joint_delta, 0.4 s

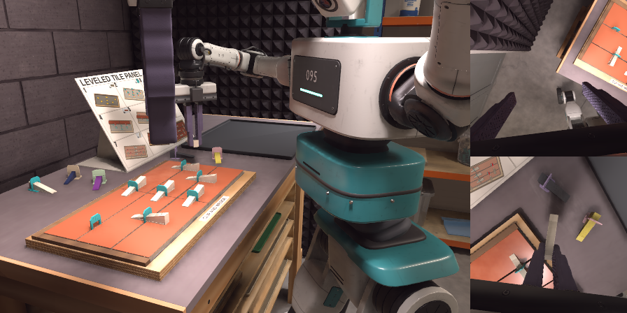R joints 83 84 -71 125 -83 101 121, 333 -367 985, 0 0 -100, -98 -19 0, 14. L joints 140 40 -116 82 125 -104 37, 458 268 1192, 0 0 -100, 0 -100 0, 128. Torso joints 362. Base. Camera 475 685 1277, -23 -92 -31, -97 24 -1

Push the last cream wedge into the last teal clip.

R527286471459483508563486 L500501500501500501500500 B500500500
